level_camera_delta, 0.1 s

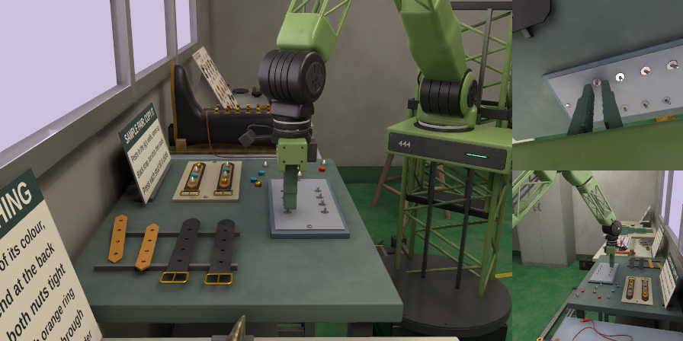R 60 359 899, 0 100 0, 0 0 100, 14. Base. Camera 1181, 0 30 95, 100 0 0

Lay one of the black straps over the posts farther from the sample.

R493477492500493500526 B500500500
